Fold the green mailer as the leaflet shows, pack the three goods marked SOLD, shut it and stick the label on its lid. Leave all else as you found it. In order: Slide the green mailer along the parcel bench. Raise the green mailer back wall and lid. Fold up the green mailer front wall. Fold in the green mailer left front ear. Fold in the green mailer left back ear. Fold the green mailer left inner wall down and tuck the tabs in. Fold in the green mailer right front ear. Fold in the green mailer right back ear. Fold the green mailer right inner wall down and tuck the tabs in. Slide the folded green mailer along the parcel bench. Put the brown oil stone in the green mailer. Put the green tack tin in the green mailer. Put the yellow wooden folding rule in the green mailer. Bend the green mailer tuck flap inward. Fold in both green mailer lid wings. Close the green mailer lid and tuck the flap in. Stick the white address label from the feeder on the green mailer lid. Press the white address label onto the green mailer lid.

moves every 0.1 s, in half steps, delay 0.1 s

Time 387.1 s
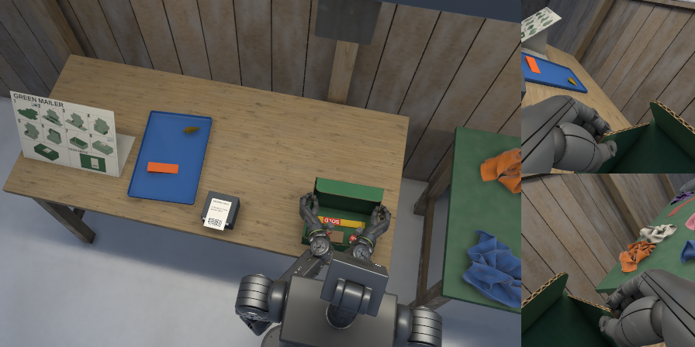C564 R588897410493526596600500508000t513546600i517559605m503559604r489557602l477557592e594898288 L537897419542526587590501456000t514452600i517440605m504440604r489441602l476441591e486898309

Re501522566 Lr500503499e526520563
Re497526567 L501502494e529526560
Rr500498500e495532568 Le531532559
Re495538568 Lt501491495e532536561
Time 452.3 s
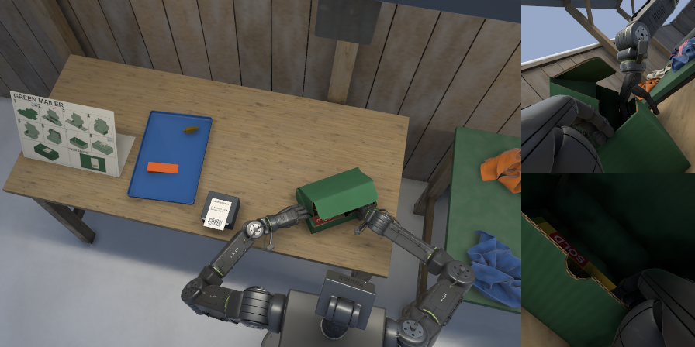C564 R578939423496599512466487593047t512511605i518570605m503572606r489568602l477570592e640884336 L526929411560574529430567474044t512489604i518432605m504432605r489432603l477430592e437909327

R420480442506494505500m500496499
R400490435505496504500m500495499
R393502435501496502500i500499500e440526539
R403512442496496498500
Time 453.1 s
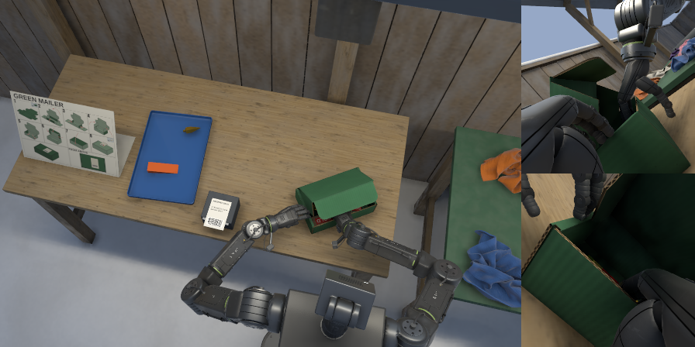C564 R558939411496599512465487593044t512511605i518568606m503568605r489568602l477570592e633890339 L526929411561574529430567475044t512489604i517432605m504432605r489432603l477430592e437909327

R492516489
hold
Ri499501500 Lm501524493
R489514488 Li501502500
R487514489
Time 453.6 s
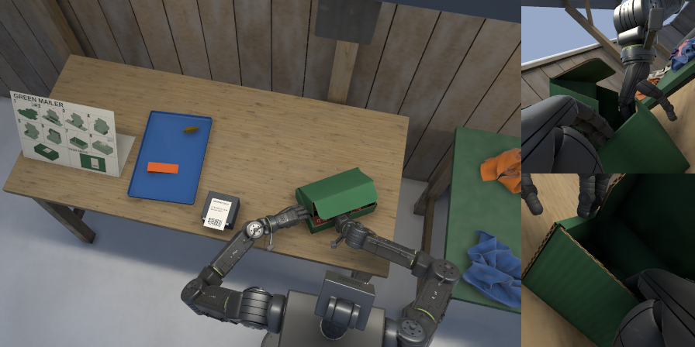C564 R558940411496599511466488593043t512511605i519567605m503567605r489568602l477570592e632891339 L526929410560574529430567475043t512489604i517433605m503432605r489432603l477430592e437909327

R485514493i498502501m500501501
R484514495 Li501501501
R483512497i498505501m500503502
R482514496m500504502
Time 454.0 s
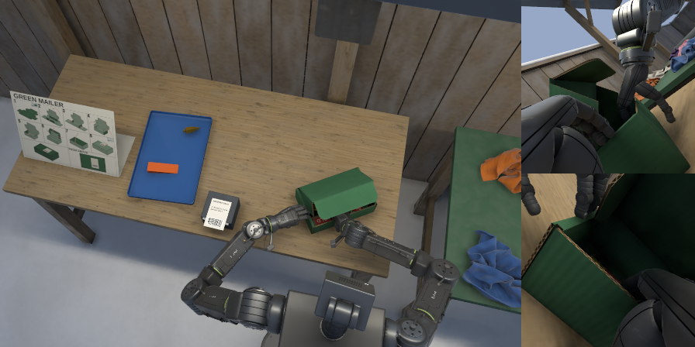C564 R557940412496599512466488593041t512511605i519563604m503566605r489568602l477570592e631891340 L526929410560574529430567475043t512489604i518433605m503433605r489432603l477430592e437909327

R482508496i497509502 Lm501522494
R484500492498494501500i498510502m500506502
R489488485508496504500i498511501 Li500500499m501521494
R497478480522496509500i499510500m499505501 Lm501521495
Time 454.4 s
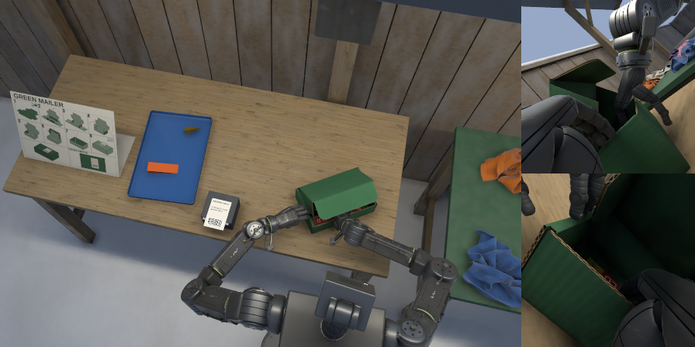C564 R557940414497599511466488593041t512511605i516564606m504566606r489568602l477570592e630890341 L526929410561574529430567475042t512489604i518434606m504434605r489432603l477430592e437909327

R510468480534498512500i501501500m500502500 Li499499499m500521495
R519464481541498515500i502496500m500498499
R525462487543498515500i502495500 Lm499522495
R529462489543498515500e520518463
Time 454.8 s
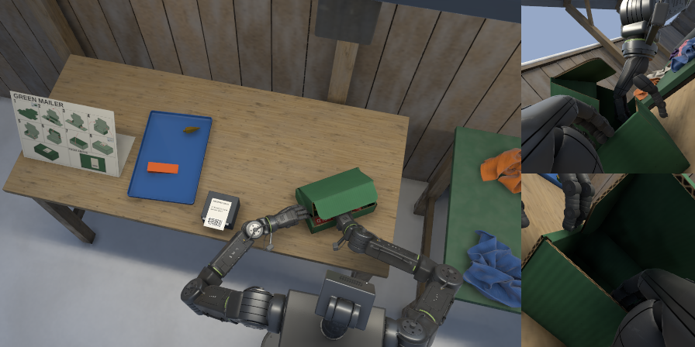C564 R558935413490596527467472590047t512511605i517571606m503570606r489568602l477570592e635894334 L526929410561574528430567475044t512489604i518432605m505432605r489432603l477430592e437909327

R533466488541498515500e518516464
R536470481537500513500
R540476470527500510500 Lm499522496
R546478458
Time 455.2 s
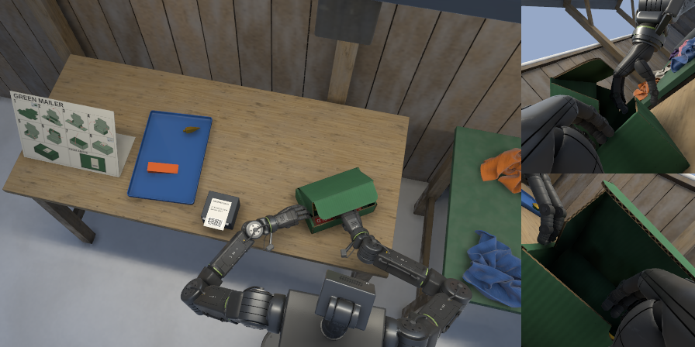C564 R563928412482586548470449581045t512511605i518568606m503568606r489568602l477570592e641898324 L526929410561574528430567475044t512489604i517432605m505432605r489432603l477430592e437909327

R550472453499500498500
R550458451481500491500
R547442456465500486500
R537426463451498481500
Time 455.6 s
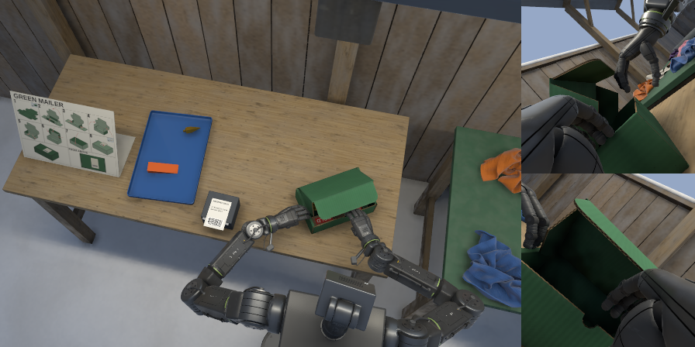C564 R571922405481584551471446579045t512511605i518568606m503568606r489568602l477570592e648894316 L526929410561574528430567475044t512489604i517432605m504432605r489432603l477430592e437909327

R525414474445498479500e510370582
R512406486445496479500 Lm500521495
R502410496451496481500
R491420502462496486500
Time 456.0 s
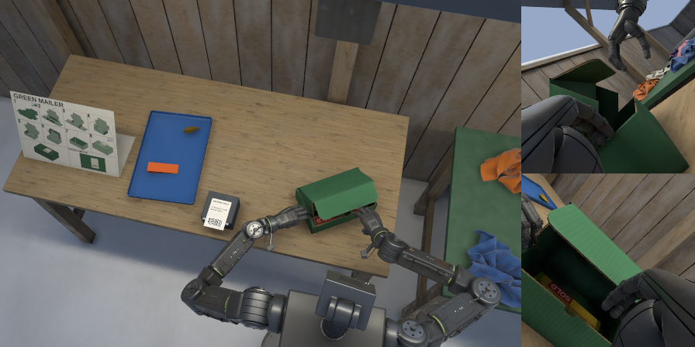C564 R577909401491596527467472590045t512511605i518568606m503568606r489568602l477570592e654875323 L526929410561574528430567475044t512489604i517432605m504432605r489432603l477430592e437909327

R486440501473496490500
hold
Lm500521496
hold
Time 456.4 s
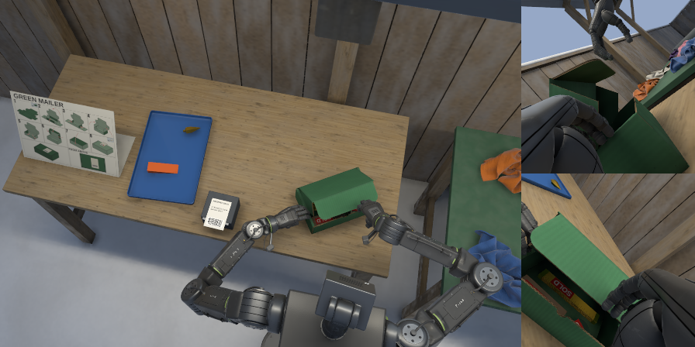C564 R577898402497599510465490593045t512511605i518568606m503568606r489568602l477570592e651864331 L526929410561574528430567475044t512489604i517432605m503432605r489432603l477430592e437909327

R491500492499496498500
hold
hold
R503516483507496502500t500497500i500503500m500503500r500503500l500503500
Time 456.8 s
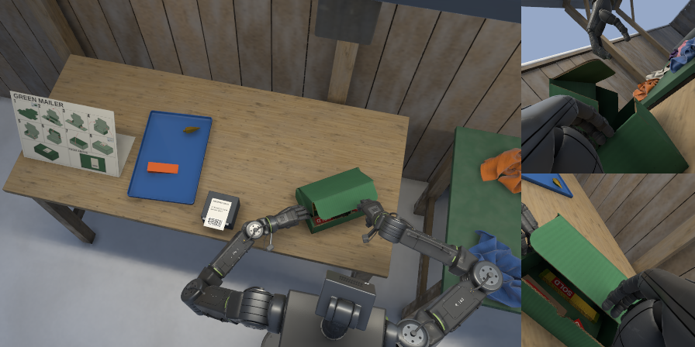C564 R577897402497600509465491593045t512511605i518568606m503568606r489568602l477570592e651864331 L526929410561574528430567475044t512489604i517432605m503432605r489432603l477430592e437909327

R514534475515496507500t500491500i500508500m500508500r500509500l500506500
R527558473522498509500t500486500i500514500m500513500r500513500l500510498
R529578476524498509500t500483499i500516499m500516500r500517500l500511496
R528592484527498510500t500486498i500512498m500514499r500511500l500512494
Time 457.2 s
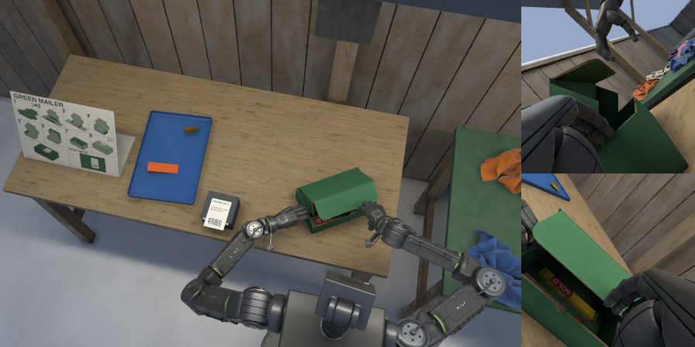C564 R580901400495599515465484592060t512503605i518576606m503576606r489576602l477576591e654867325 L526929410561574528430567475044t512489604i517432605m503432605r489432603l477430592e437909327

R522598493527498510500i500507498r500507500l500507496
R515596504526500508500i500503499r500504500l500505497e488562487
R507588517523500508500m500501500
R496576528520500507500
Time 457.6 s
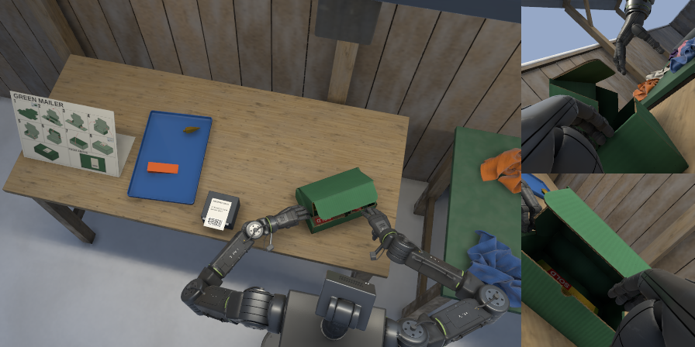C564 R584915400489595530466468589081t512490603i518589604m503589605r489589603l477585587e658877314 L526929410561574528430567475044t512489604i517432605m503432605r489432603l477430592e437909327

R489566535518500507500
R481550539l499502499
R478538541503498500500
R476528538492498496500
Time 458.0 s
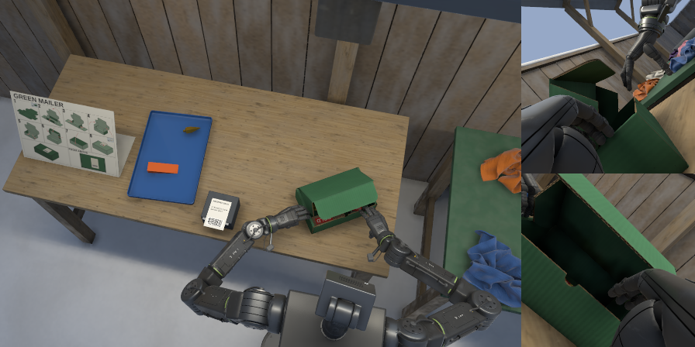C564 R584925406485591540468458585081t512489603i518589604m503590605r489591603l477587586e655886314 L526929410561574528430567475044t512489604i517432605m503432605r489432603l477430592e437909327

R476526535482498493500 Lm500520495
R478530524473498490500
R481534514466498488500
R482534503459496485500
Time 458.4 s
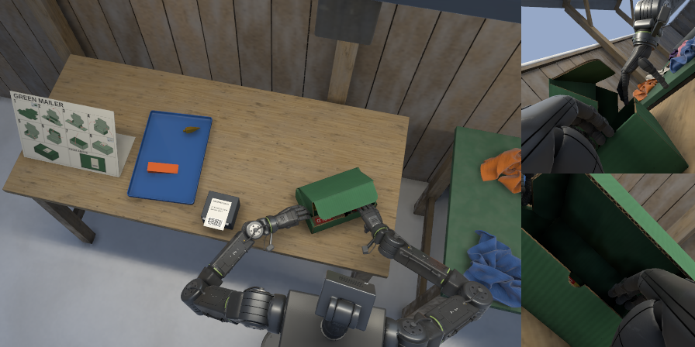C564 R581929412488593533467464587081t512489603i518589604m503590605r489591603l476588586e650886322 L526929410561574528430567475044t512489604i517432605m503432605r489432603l477430592e437909327

R483534497455496483500 Lm501520496
R483530490453496483500
R481526487454494484500 Li501500501
R478524484461494487500
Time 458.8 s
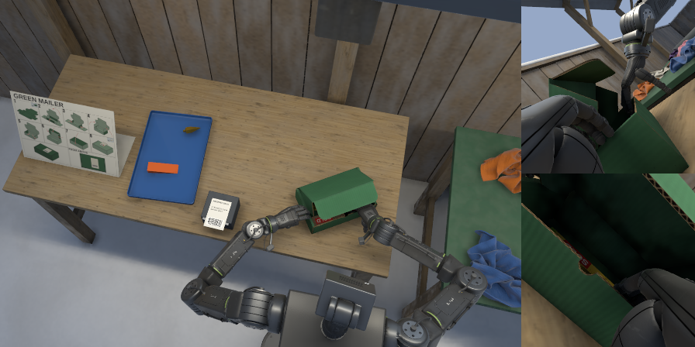C564 R580935414496599511465488593081t512489603i518589604m503589605r489591603l476588586e646880332 L526929410561574528430567475044t512489604i517432605m504432605r489432603l477430592e437909327

R477520482471492491500
R479516481482492496500 Lm500521496
R477510479
R478510477494492499500 Li500501500
